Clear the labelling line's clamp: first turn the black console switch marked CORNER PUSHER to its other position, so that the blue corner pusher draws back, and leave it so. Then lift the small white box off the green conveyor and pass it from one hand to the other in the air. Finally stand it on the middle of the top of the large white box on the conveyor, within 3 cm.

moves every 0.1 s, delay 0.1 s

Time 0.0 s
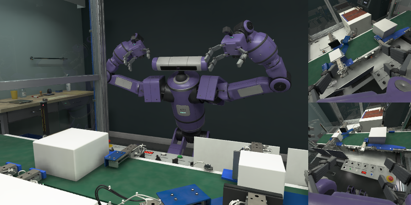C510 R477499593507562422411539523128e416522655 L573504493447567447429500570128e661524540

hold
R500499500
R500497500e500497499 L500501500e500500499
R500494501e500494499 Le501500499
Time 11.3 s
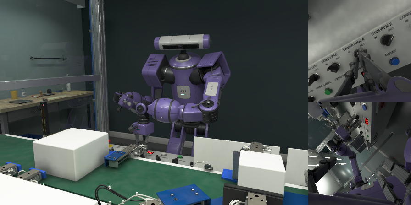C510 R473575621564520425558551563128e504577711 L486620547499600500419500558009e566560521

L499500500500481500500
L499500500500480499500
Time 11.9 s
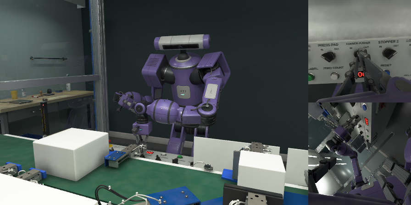C510 R473575621564520425558551563128e504577711 L484620548499600500402499517009e565564525

L499500499500481500500
L499500499500481500500
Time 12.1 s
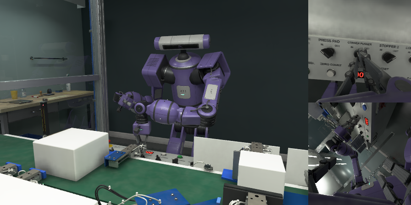C510 R473575621564520425558551563128e504577711 L484620548499600500400499503009e565566526

L499500499500481499500
L499500499500481499500
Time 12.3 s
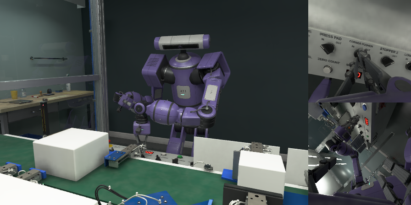C510 R473575621564520425558551563128e504577711 L483620548499600500401499488009e565567527

L498500500500482500500
L499500500500484500531
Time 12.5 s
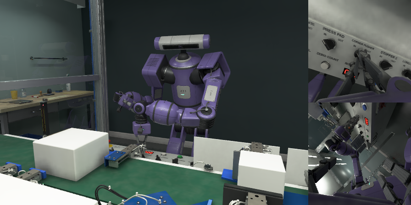C510 R473575621564520425558551563128e504577711 L483620547500600500404500474009e564569528

L500499500500490500500
L501496500
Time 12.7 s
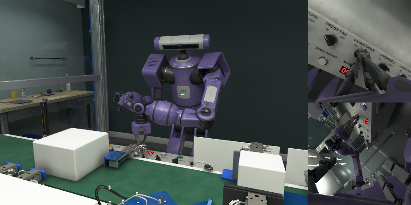C510 R473575621564520425558551563128e504577711 L482620547500600500407500463009e564570529

L501490501e498490492
L501482501e497481487
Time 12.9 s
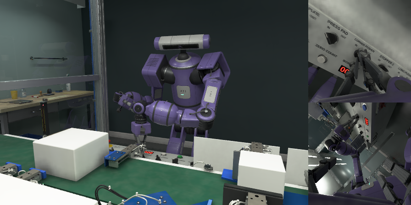C510 R472575621564520425558551563128e504577711 L482620547500600500408500462010e564568527

L501472500e495476485
L500467500e494470483
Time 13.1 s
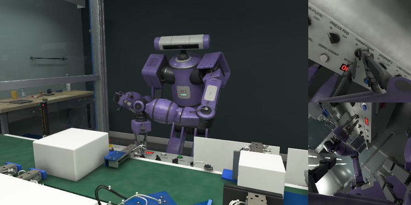C510 R473575621564520425558551563128e504577711 L483614547500600500407499462037e563563524

L500471500e494468483
L499478500e495472487
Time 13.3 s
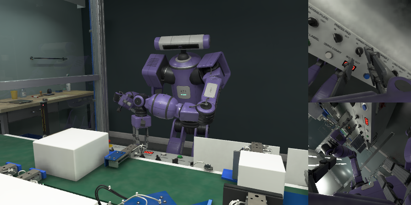C510 R473575621564520425558551563128e504577711 L483609547500600500407499462040e563559522

L500489500e498485493
hold
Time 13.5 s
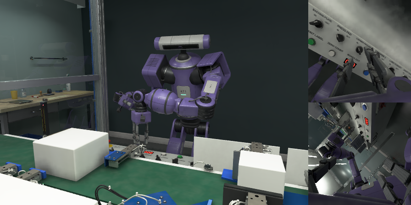C510 R473575621564520425558551563128e504577711 L483603547500600499407499462040e561552519

hold
hold
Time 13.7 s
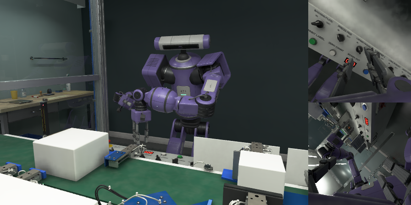C510 R473575621564520425558551563128e504577711 L483603547500600500407500462040e561552519

R502504498499499501500 L503495496499501500540
R505508495497498501500 L506488491498502501540
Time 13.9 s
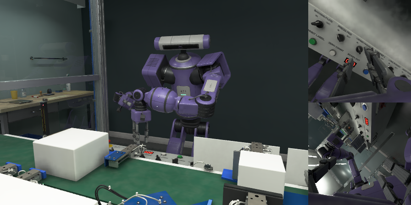C510 R473575620564520425558551563128e504577710 L483603547500600500407500462040e562551518

R509512491495498502500 L512479482496504502540
R513515487493497504500 L517471475494506502540e520466481
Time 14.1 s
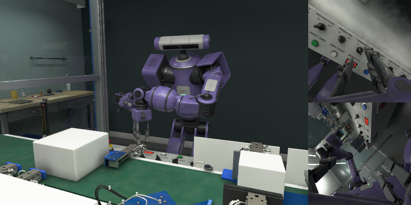C510 R474578619565518426556554562128e506580708 L485599544499600497407498464040e565548516

R516517484492496506500e507507492 L521466471493507502540e524459479
R518518481491496507500e506505494 L522464469493507502540
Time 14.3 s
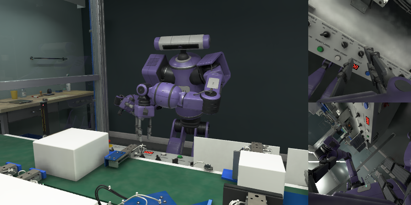C510 R477581616566516427553560560128e508582706 L489592538496600492405494470050e570539511

R520518480490496508500 L523466468492507502540
R521517477489495509500 L523467466492507502540
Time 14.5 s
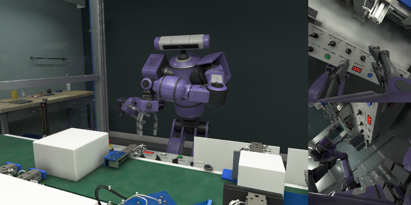C510 R482585611568514428547567557128e510584703 L494584531494599487404491475080e577533508

R521515474489494509500 L525469466492507501540
R520512472489494510500 L525469465492507501540
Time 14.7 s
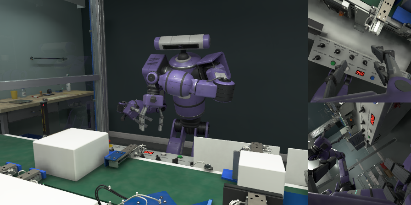C510 R486589606570512429540575552128e512588698 L499577524491598481403487481093e585528506

R518509471488494511500 L525470465492507501527
R515506469488494512500e498518473 L527472464492507500500
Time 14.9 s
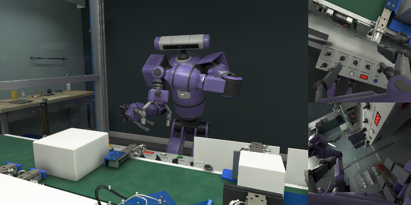C510 R490591601571511431534581548128e512590696 L503572518489597477402486486119e589525506

R511503467489494512500e493518472 L528474463492506500500
R508500466489494512500e488516472 L528475463491506501500
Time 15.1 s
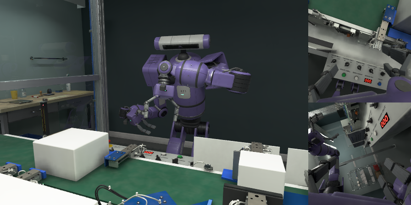C510 R493593594574511433524588541128e512594690 L510565510487595471401485493128e598521506

R506498466489494512500e485515472 L528477463491507500500
R504496466489495513500e485514471 L529479462491506500500
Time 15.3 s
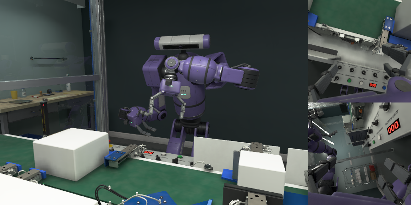C510 R496593584576512437511594532128e508600680 L517558499484592464401484501128e611515507

R502494466489496513500 L530482461492506500500
R502492465489497513500 L531483461492506500500
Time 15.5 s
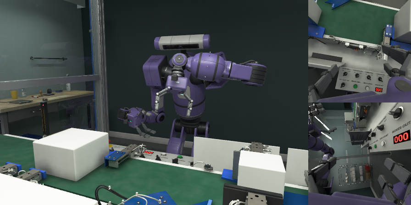C510 R496592577578514439500597523128e504602673 L524554491482590459402484507128e620512510

R501492465489498513500 L532486460491505500500
R501491466489498513500 L532487460491505500500
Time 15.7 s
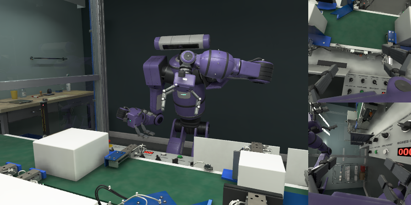C510 R497590569578517439490598515128e500604667 L531550482480587455402484512128e628510513

R501490466489499514500e488508470 L533490460492506499500
R500489466488499514500e490506469 L533493460491505499500
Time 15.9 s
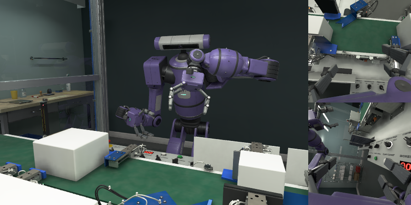C510 R497588563577519439482598508128e498605663 L536548475479585451402485516128e632509515

R500487466489499513500e489504470 L534495460491504500500
R500486467489500513500e488503471 L534497460492505500500
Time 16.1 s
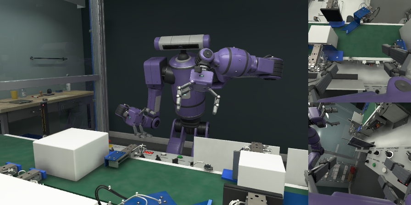C510 R497586555576522438471596498128e495607656 L544547466478582447403487521128e638508519

R500486467489500514500e488502472 L534500460492505499500
R500484467489500514500e488501471 L534502460492504499500
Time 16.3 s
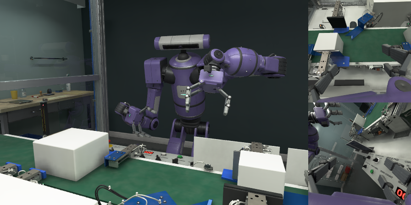C510 R497582546573525436459591488128e491608646 L553546455475578442404490527128e646506524

R500483468489501514500e489499471 L534503460492504499500
R500482468489501514500e489498472 L534507461493504499500
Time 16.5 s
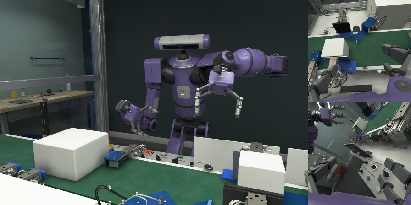C510 R497578538570527434449584480128e488607639 L561546445474574438405492531128e650505527

R500480468489501514500e488497471 L534509461493503500500
R499480468489502514500e489496471 L533511462493503500500
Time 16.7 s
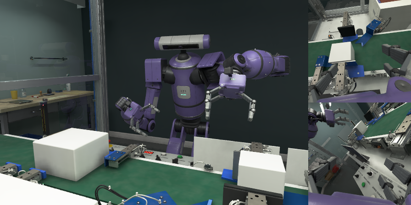C510 R497574531567529432440576473128e485606632 L568548437472571435406495534128e652505529

R499479468489502514500e490495471 L532512464494503499500
R499478469490502514500 L528511467494502499500
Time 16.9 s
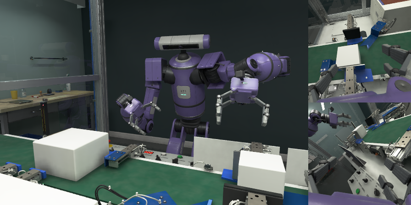C510 R497570524563530429432566468128e482605626 L576550428471568433407497537128e653506530

R500480472491502512500 L520510476495501499500
R499484478492502510500 L512507486
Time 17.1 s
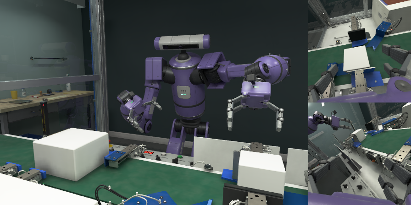C510 R497565517559531426425556464128e480603620 L582552421470565430408499539128e653508530

R499491488 L505503494499500500500
R500497497 L501500499
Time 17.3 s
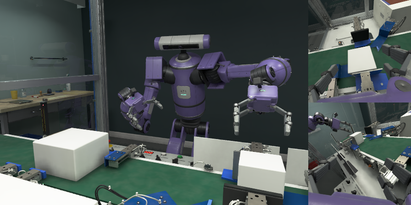C510 R497562513556531423421549462128e478602617 L584554419470565430408500539128e653508529

hold
hold
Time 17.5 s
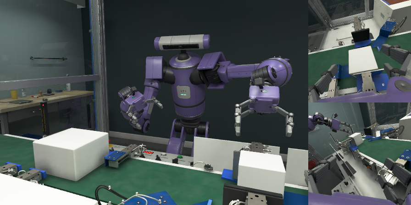C510 R497561512556531423421549463128e478602616 L584554419470564430408500539128e653508529

hold
L498504496502500499500
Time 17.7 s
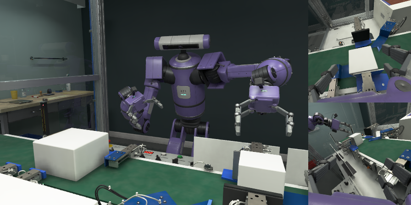C510 R497561512556531423421549463128e479603617 L584553419470564429408500539128e653508530

L496508492504500499500
L493515486507500498500
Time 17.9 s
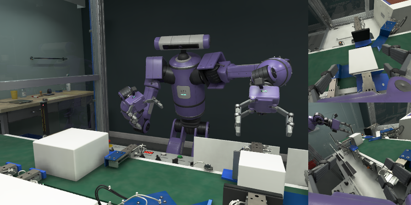C510 R497561513556531423421549463128e479603617 L583554417471566431408500539128e651510527

L492521481509500496500
L490524481509501496500
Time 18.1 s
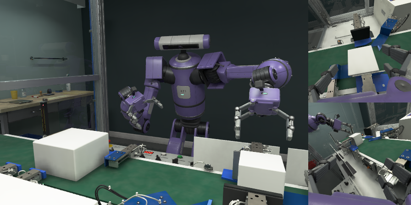C510 R497561513556531423421549463128e479603617 L582557415471569434408499539128e648512525

L491525483507500496500
L494524487504500498500
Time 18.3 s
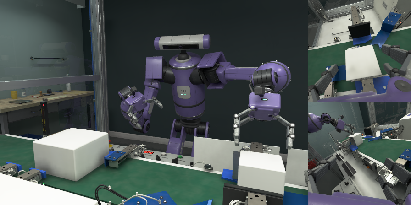C510 R497561512556531423421549463128e479603617 L580562411473575439408499540128e641515520

L496523491502500499500
L498521494
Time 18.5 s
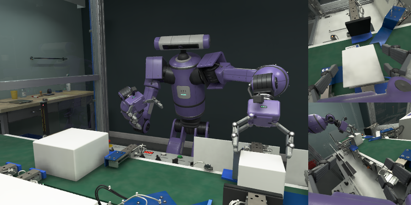C510 R497561512556531423421549463128e479603617 L578569407474578443408499540128e634520516

L498519495
L499513496
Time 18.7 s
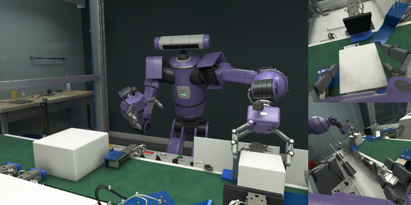C510 R497561512556531423421549463128e479603617 L578574406475578443408500540128e632522515

L499508498
hold
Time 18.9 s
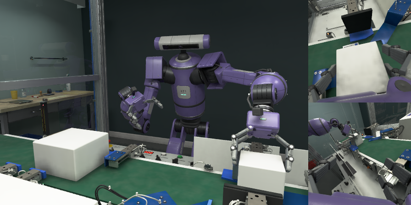C510 R497561512556531423421549463128e479603617 L578576405475578443408500540128e632523515

R500500500 L500502500
hold
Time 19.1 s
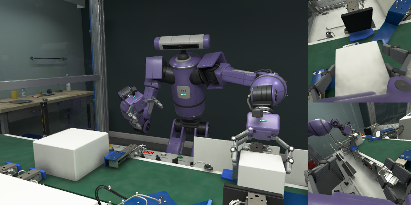C510 R497561512556531423421549463128e479603617 L577577405475578443408500540128e632523515

L500500500500500500472
hold
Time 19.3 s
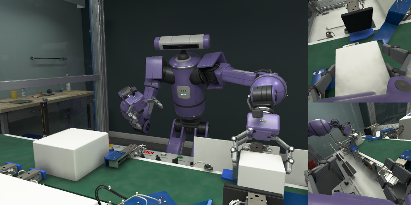C510 R497561512556531423421549463128e479603617 L577577405475578443408500540128e632523515

hold
hold
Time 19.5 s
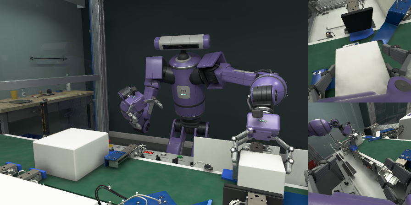C510 R497561512556531423421549463128e479603617 L577577405475578442408500540125e632523515

hold
hold
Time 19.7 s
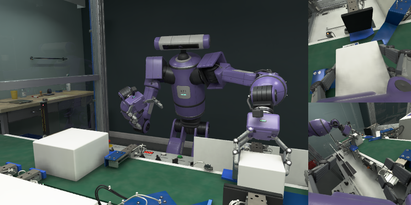C510 R497561512556531423421549463128e479603617 L578577405475578442408500540115e632523515

hold
L499496499
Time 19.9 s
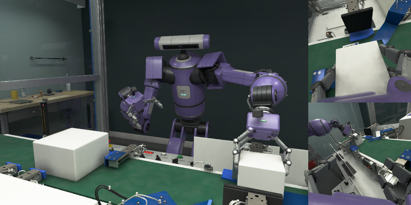C510 R497561512556531423421549463128e479603617 L578577405475578442408500540115e632523515

L498489499
L496477499
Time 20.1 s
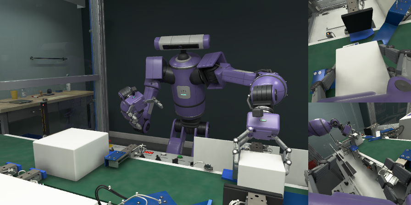C510 R497561512556531423421549463128e479603617 L577575405475578443408500540115e631522515

L495465499
L493455500
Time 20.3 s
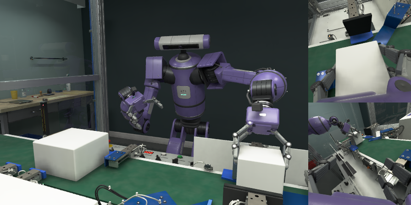C510 R497561512556531423421549463128e479603617 L576570404475578442408500540115e631521515

L493451500
L493450500
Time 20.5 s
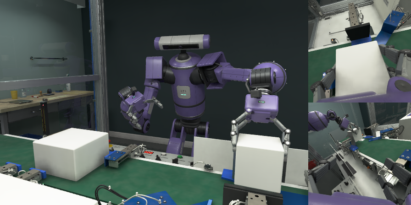C510 R497561512556531423421549463128e479603617 L575559405475578442408500540115e631517514

L493452500
L494463501
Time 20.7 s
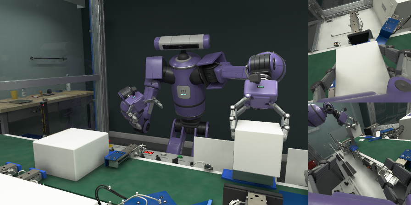C510 R497561512556531423421549463128e479603617 L573546404475578443408500540115e628511513

L496476501
L499489500
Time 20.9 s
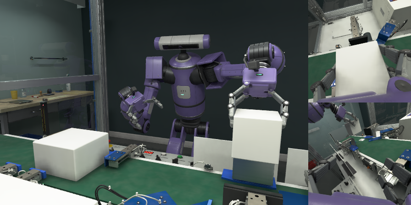C510 R497561512556531423421549463128e479603617 L572541405475578443408500540115e627510513

L500496499
hold
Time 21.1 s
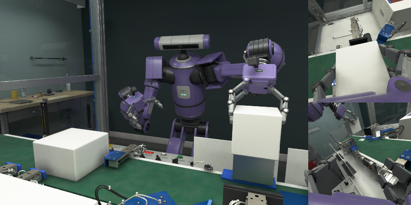C510 R497561512556531423421549463128e479603617 L572539405475578443408500540115e627508513

hold
R499495495498500503500 L494499505500502500500
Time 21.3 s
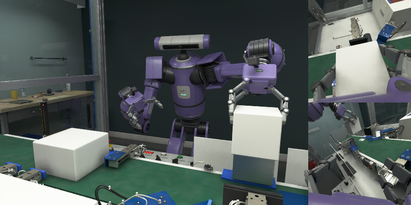C510 R497561512556531423421549463128e479603617 L572539404475578443408500540115e627508513

R499490487496501506500 L487499511500504500500
R499483478493502509500 L476498518501507499500
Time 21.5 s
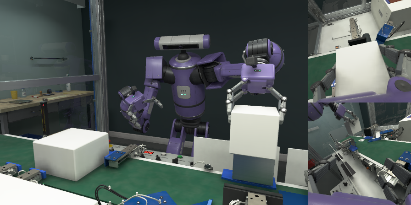C510 R496560511555531422420546462128e478602616 L570539406474578443409500542115e627509513

R498478472491503513500e494489472 L466498525502511499500
R497475468491503515500e493486468 L459497530502513499500
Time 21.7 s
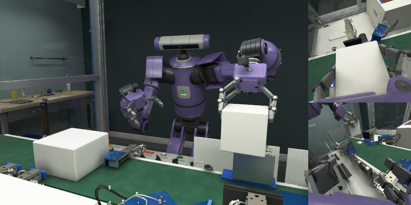C510 R496554503550531419414534461128e476599608 L562539412470579446413500550115e628508513

R497473467490503515500 L457497531501513499500
R497473467491503515500 L457496532501513500500
